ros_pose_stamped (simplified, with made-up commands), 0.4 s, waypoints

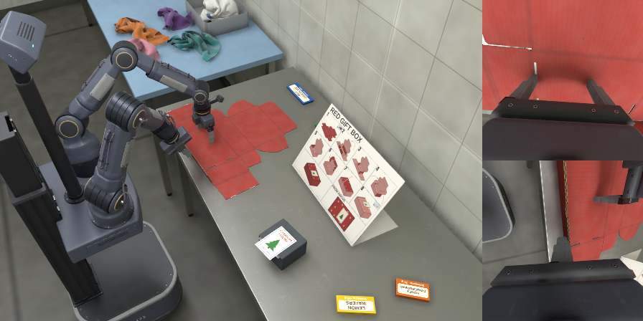R 407 -65 850, 40 0 -92, 92 1 40, 0. L 542 59 795, 0 0 -100, 1 -100 0, 100. Base. Camera -4 -1283 2127, 32 61 -72, 87 -50 -3
right_pose: {position: {x: 0.4068, y: -0.0647, z: 0.8502}, orientation: {x: 0.690, y: 0.694, z: 0.144, w: 0.146}}
right_gripper: {position: 0.0000}
left_pose: {position: {x: 0.5423, y: 0.0588, z: 0.7949}, orientation: {x: -1.000, y: -0.004, z: -0.001, w: 0.000}}
left_gripper: {position: 0.1004}
base: {forward: 0.0000, left: 0.0000, turn_left: 0.000}

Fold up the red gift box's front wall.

right_pose: {position: {x: 0.4781, y: -0.0798, z: 0.8361}, orientation: {x: 0.696, y: 0.701, z: 0.112, w: 0.111}}
left_pose: {position: {x: 0.5406, y: 0.0591, z: 0.7843}, orientation: {x: -1.000, y: -0.002, z: 0.001, w: 0.000}}
left_gripper: {position: 0.1005}
base: {forward: 0.0000, left: 0.0001, turn_left: 0.000}
